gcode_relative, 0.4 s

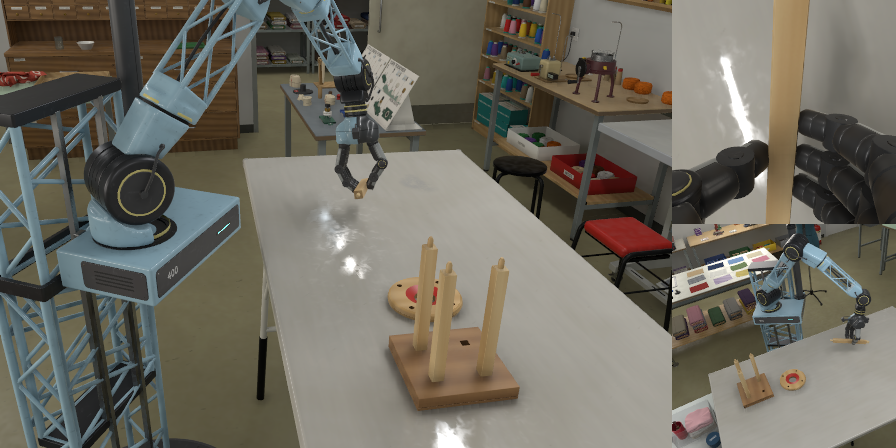R 362 573 1056, 18 -19 -97, -97 -21 -14, 16, tips 0 -23 175, 30 17 178, 0 17 177, -30 17 178. Camera 777 -945 1683, -27 86 -43, 95 32 3

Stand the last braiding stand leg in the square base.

G91 G1 X65.4 Y-84.7 Z9.8 A-12.1 B-5.8 C1.9 S1.4
